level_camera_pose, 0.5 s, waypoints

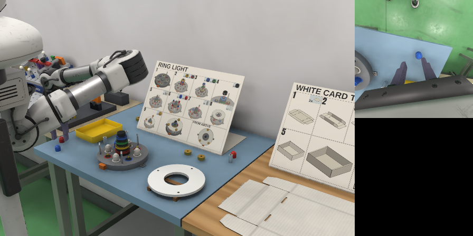R -448 608 1298, 0 100 0, -97 0 24, 39. Base. Camera 668, -1 38 92, 100 2 0
R388652575500600500403500524039 B500500500

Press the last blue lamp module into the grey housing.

R385656575500600500403500524039
